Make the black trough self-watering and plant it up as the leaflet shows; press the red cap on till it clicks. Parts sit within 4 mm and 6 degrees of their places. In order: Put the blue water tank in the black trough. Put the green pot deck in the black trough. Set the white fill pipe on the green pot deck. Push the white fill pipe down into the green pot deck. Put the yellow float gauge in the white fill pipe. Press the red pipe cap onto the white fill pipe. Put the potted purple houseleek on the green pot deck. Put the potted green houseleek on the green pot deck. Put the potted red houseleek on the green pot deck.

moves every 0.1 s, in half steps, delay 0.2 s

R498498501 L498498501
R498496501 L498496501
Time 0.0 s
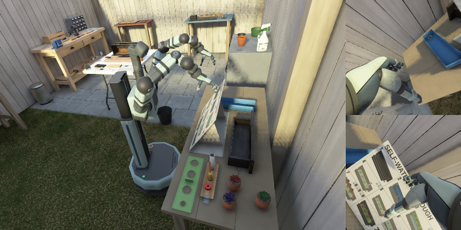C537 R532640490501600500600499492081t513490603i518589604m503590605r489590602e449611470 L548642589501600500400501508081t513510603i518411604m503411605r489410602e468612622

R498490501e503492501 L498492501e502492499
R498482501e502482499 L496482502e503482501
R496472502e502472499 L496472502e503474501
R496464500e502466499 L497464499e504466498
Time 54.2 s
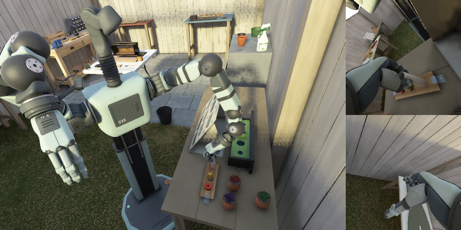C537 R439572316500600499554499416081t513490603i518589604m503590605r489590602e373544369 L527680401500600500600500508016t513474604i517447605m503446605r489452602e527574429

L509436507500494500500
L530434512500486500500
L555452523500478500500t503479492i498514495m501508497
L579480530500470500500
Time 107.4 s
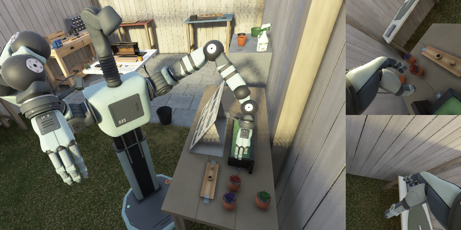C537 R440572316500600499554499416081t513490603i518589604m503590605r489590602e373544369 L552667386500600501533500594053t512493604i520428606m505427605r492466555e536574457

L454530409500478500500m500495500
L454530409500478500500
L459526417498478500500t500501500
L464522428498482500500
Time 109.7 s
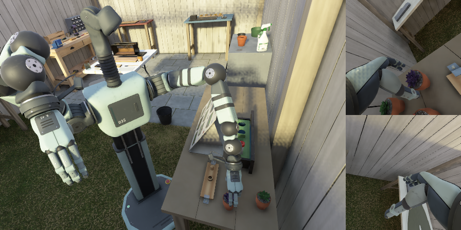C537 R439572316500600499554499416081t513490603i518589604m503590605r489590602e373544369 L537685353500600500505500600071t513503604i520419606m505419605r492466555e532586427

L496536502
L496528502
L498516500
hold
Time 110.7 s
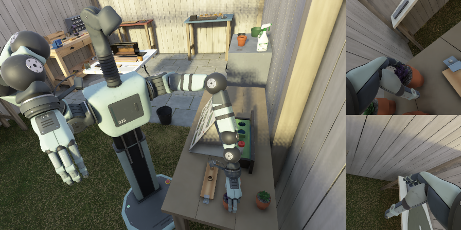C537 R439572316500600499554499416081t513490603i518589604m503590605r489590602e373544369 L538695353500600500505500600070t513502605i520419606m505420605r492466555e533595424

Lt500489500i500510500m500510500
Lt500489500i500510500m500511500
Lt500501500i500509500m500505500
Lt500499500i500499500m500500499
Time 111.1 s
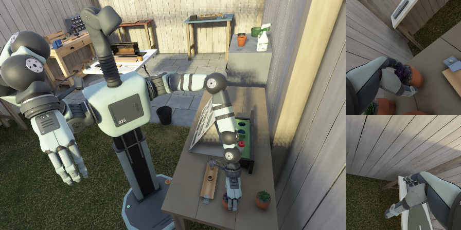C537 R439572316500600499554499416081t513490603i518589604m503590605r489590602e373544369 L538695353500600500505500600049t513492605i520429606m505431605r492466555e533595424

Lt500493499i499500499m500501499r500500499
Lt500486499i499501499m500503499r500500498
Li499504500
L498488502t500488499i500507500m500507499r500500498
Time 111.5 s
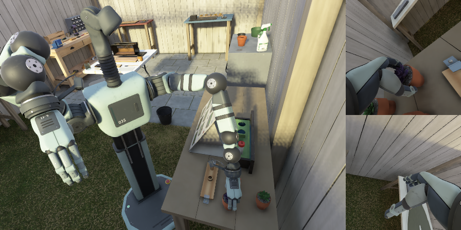C537 R439572316500600499554499416081t513490603i518589604m503590605r489590602e373544369 L538695353500600500505500600049t513492604i520429605m505431605r492466555e533595424

L500472502r500500498
L500448502r500500498
L498426502r500500498
L505408507
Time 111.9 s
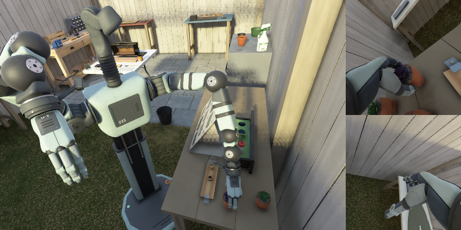C537 R439572316500600499554499416081t513490603i518589604m503590605r489590602e373544369 L538691353500600500505500600048t513491604i520430606m505431605r492466552e532593425

L514404518500504502500r500500498
L528410533500508502500
L545426551500512500500r500499498
L559448563500514500500
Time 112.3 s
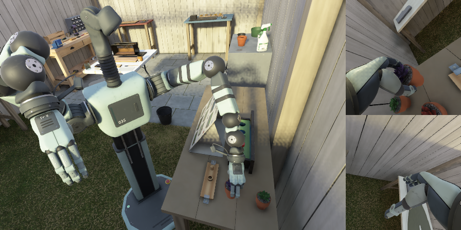C537 R439572316500600499554499416081t513490603i518589604m503590605r489590602e372544369 L540672356500600500508500600048t513491604i520430606m505432605r492466550e532580432

L566470572500516500500
L568486576500518500500t501488499r500499498
L570494576500518500500
L569496578500516500500e520522544
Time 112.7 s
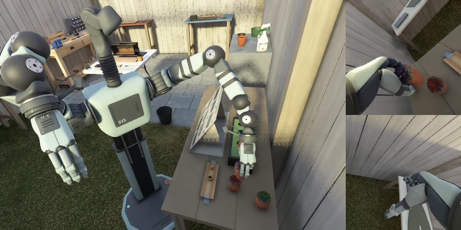C537 R439572316500600499554499416081t513490603i518589604m503590605r489590602e373544369 L555662372500600500520500598048t513491604i520430606m505432605r492465548e535574448

L567496580500516500500
L561496585500518500500
L556496590500520500500
L550496590500518500500
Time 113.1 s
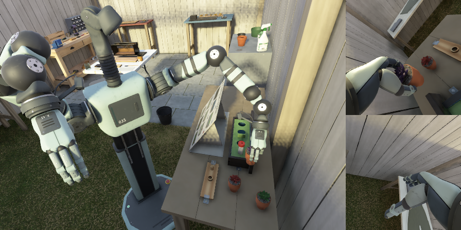C537 R440572316500600499554499416081t513490603i518589604m503590605r489590602e373544369 L571662389499600499533501594048t513491604i520430606m505432605r492464547e539579457

L542496593500518498500
L533496597500518498500
L525496600502518500500
L515496603502518500500
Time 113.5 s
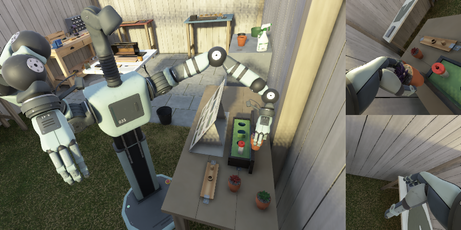C537 R440572316500600499554499416081t513490603i518589604m503590605r489590602e373544369 L581662410500600499546501589048t513491604i520430606m505432605r492464547e540582466

L510494606500518500500
L503496604500518500500
L497496605500518500500
L495496603502518500500
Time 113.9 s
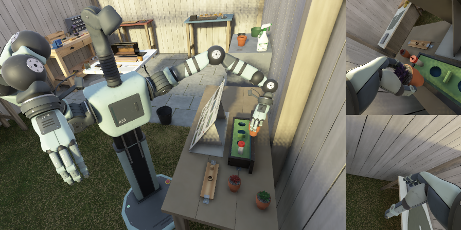C537 R440572316500600499554499416081t513490603i518589604m503590605r489590602e373544369 L584662433500600499558501581048t513491604i520430606m505432605r492464547e540583474

L496496605502518500500
L495502603500516500500
L495512603500516500500
L495530585502514502500
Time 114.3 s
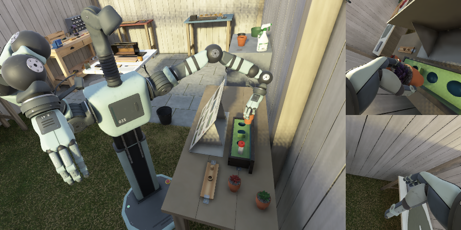C537 R439572316500600499554499416081t513490603i518589604m503590605r489590602e373544369 L584662456500600499568501573048t513491604i520430606m505432605r492464547e538585483

L495552557502510500500
L498558529500506500500
L497546510
L497528504
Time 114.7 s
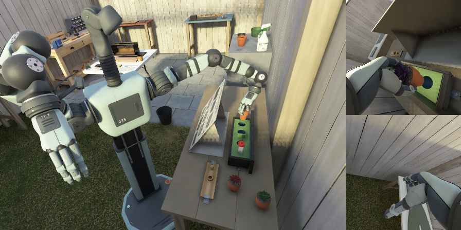C537 R440572316500600499554499416081t513490603i518589604m503590605r489590602e373544369 L584672470499600499574501567048t513491604i520430606m505432605r492464547e540594486

hold
L494498501
hold
hold
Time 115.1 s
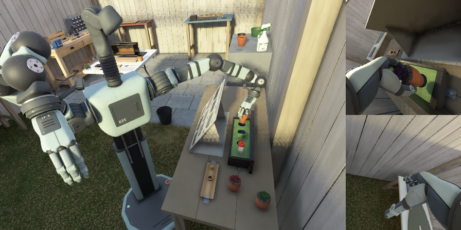C537 R440572316500600499554499416081t513490603i518589604m503590605r489590602e373544369 L584676470499600500574501567048t513491604i520430606m505432605r492464547e540597486

hold
hold
hold
L494496499
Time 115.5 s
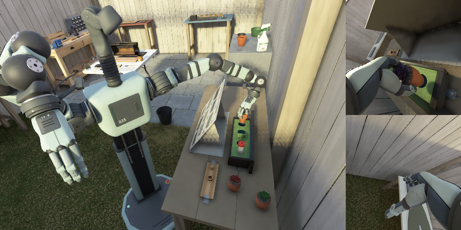C537 R440572316500600499554499416081t513490603i518589604m503590605r489590602e373544369 L584676470499600500574501567048t513491604i520430606m505432605r492464547e540597486

hold
L494496499
hold
hold
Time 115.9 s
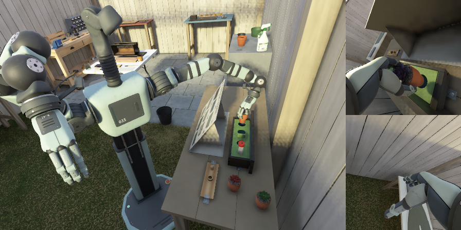C537 R440572316500600499554499416081t513490603i518589604m503590605r489590602e373544369 L584676470499600500574501567048t513491604i520430606m505432605r492464547e540597486

hold
L496506499
L496514499502500500500
L496518501
L498516500
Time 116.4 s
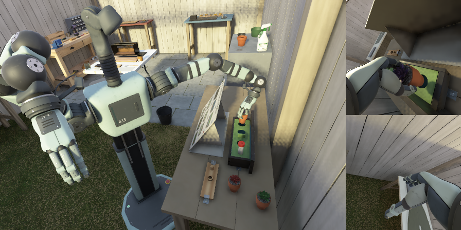C537 R440572316500600499554499416081t513490603i518589604m503590605r489590602e373544369 L583677470499600500574501567048t513491604i520430606m505432605r492464547e541597485

L496520501
L496526501
L496528501
L496526502
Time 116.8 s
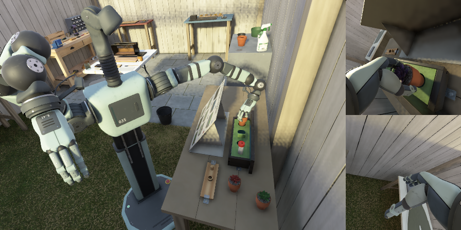C537 R440572316500600499554499416081t513490603i518589604m503590605r489590602e373544369 L584682469499600501574500567048t513491604i520430606m505432605r492464547e541600484

L498518500
L496510501
L496506501
L496502501
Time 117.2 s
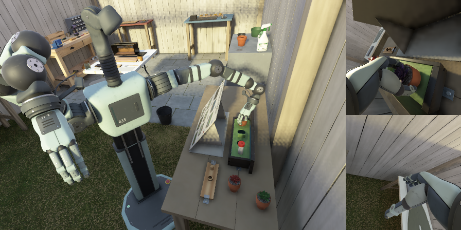C537 R440572316500600499554499416081t513490603i518589604m503590605r489590602e373544369 L584688469499600501574500567048t513491604i520430606m505432605r492464547e542605484

hold
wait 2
L496498501t500494500i500503500m500503500
Lt500499500i500501500m500501500
Lt500501500i500499500m500499500
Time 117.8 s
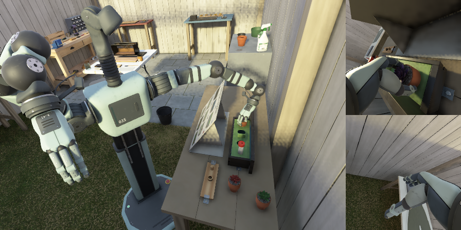C537 R440572316500600499554499416081t513490603i518589604m503590605r489590602e373544369 L584689469499600501574500567048t513491604i520430606m505432605r492464547e542606483

Li500499500
Lt500501500i500499500m500499500
Lt500501500i500498500m500499500
Lt500505500i500495500m500495500
L494496501t500505500i500495500m500494500r500501504
Lm500495500
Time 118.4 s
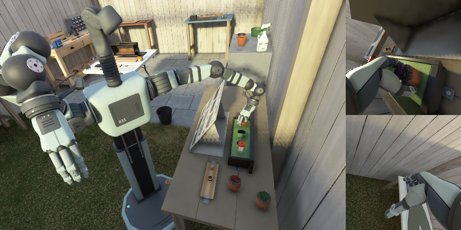C537 R440572316500600499554499416081t513490603i518589604m503590605r489590602e373544369 L584689470499600501574500567054t513494605i521426606m505429605r492464547e542606483

Li499499500r500501504
Lr500501505
hold
L496488501
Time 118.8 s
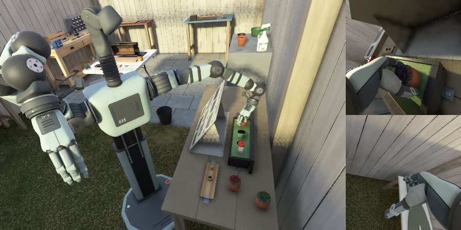C537 R440572316500600499554499416081t513490603i518589604m503590605r489590602e373544369 L584689470499600501574500567062t513498605i520423606m505424605r492465551e542606484

L496472501r500500502
L496458501r500500501
L496448501
L496442501
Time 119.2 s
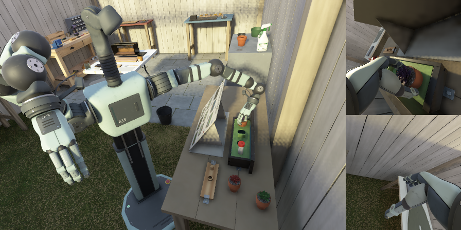C537 R440572316500600499554499416081t513490603i518589604m503590605r489590602e373544369 L584686470499600501574500567062t513498605i520423606m505424605r492466555e542604484

L494438501
L493436491500498500500e490450501
L492434471500494500500e489444495
L491450445500488500500e490450487
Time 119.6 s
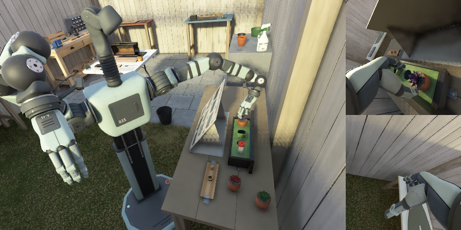C537 R440572316500600499554499416081t513490603i518589604m503590605r489590602e373544369 L584672469499600500574500568062t513498605i520423606m505424605r492466555e540593485

L487482419500482500500e497468478
L485504403500480500500
L487510401500478500500
L487510399500476498500
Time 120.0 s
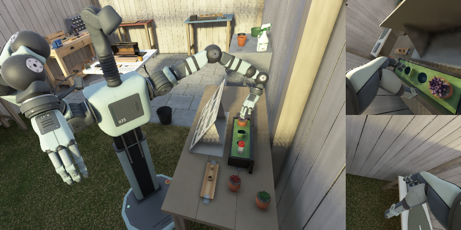C537 R439572316500600499554499416081t513490603i518589604m503590605r489590602e373544369 L582666455499600500567500575062t513498605i520423606m505424605r492466555e538585483

L485510399498478498500
L483510401498478500500
L485510399500478500500
L485508399500478498500
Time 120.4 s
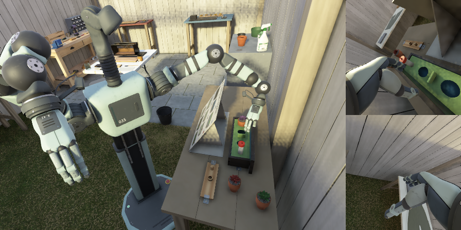C537 R440572316500600499554499416081t513490603i518589604m503590605r489590602e372544369 L579669430499600500551500586062t513498605i520423606m505424605r492466555e540582474

L485510399498478498500
L485510401498478498500
L487510403500476498500
L485508399500476500500
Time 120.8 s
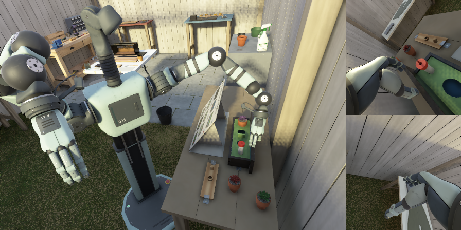C537 R439572316500600499554499416081t513490603i518589604m503590605r489590602e373544369 L577671410499600500538500593062t513498605i520423606m505424605r492466555e540583467

L485508401500478500500
L485510399498478498500
L485510399498478498500
L485510401500478498500
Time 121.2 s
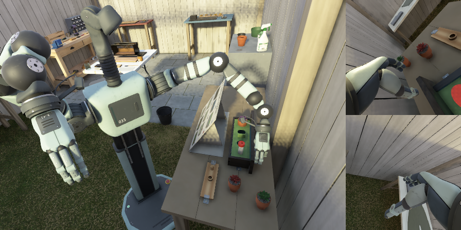C537 R440572316500600499554499416081t513490603i518589604m503590605r489590602e372544369 L574674385500600500519500598062t513498605i520423606m505424605r492466555e541586452

L485510401500478498500
L486508405500478500500
L487506417500480500500
L489506433498486498500
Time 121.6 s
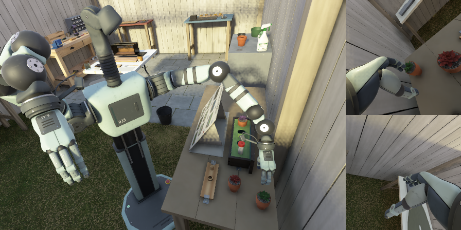C537 R439572316500600499554499416081t513490603i518589604m503590605r489590602e372544369 L572677363500600500502500600062t513498605i520423606m505424605r492466555e538591436

L492504451498490498500
L494500472500494498500
L497498492
hold
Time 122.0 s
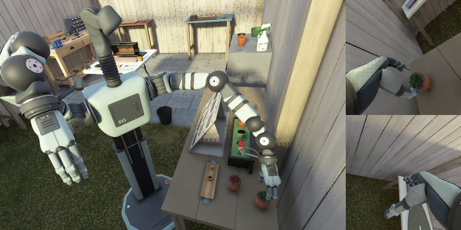C537 R439572316500600499554499416081t513490603i518589604m503590605r489590602e372544369 L570678351500600500493500600062t513498605i520423606m505424605r492466555e535595428

hold
L498498502
hold
L500498502
hold
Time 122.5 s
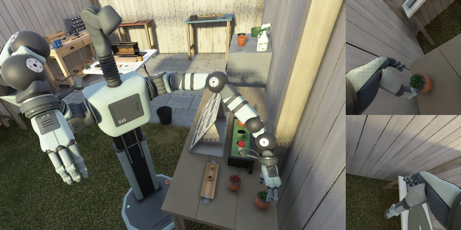C537 R439572316500600499554499416081t513490603i518589604m503590605r489590602e372544369 L570678351501600500493500600062t513498605i520423606m505424605r492466555e535595428

hold
hold
L501512504500498502500t500504500i500497500m500496500
L503528506i500496500m500495500
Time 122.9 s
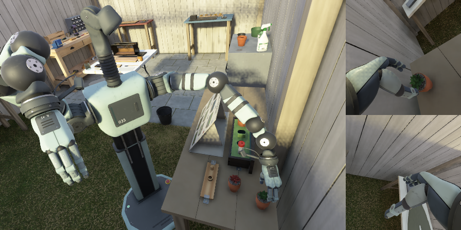C537 R439572316500600499554499416081t513490603i518589604m503590605r489590602e372544369 L571678351501600500494500600062t513498605i520423606m505424605r492466555e535595428

L502540504
L502544502
L498546502t500501500
L496542502
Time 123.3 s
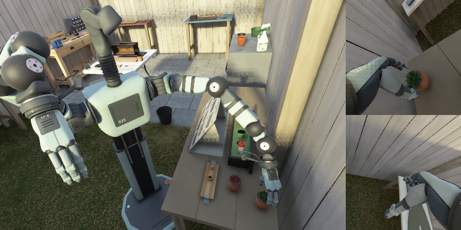C537 R439572316500600499554499416081t513490603i518589604m503590605r489590602e372544369 L572686352499600500493500600070t513502604i520419606m505419605r492466555e535602426

L496536502
L496528502
L496516502
hold
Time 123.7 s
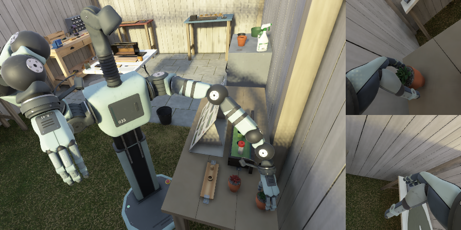C537 R439572316500600499554499416081t513490603i518589604m503590605r489590602e372544369 L572694352499600500493500600071t513503604i520419606m505419605r492466555e534608425

hold
hold
Lr500500501
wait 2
Lt500496500i500502500m500504500
Lt500493500i500506500m500507500
Lt500490500i500509500m500510500
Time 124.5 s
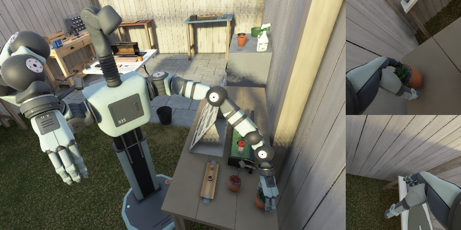C537 R439572316500600499554499416081t513490603i518589604m503590605r489590602e372544369 L572695352500600500493500600071t513503604i520419606m505419605r492466555e534610425

Lt500490500i500510500m500511500
Lt500489500i500510500m500511500
Lt500501500i500504500m500505500
Lt500499500i500499500m500500499
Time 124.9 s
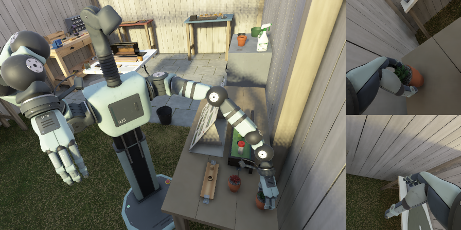C537 R439572316500600499554499416081t513490603i518589604m503590605r489590602e372544369 L572695352500600500493500600049t513492605i520430606m505432605r492466555e534610425

Lt500493499i500501499m500502499r500500499
Lt500487499i500503499m500504499r500500498
Li500505499r500500498
L498488500t500487499i499507500m500507499r500500498
L498472500t501488499r500500498
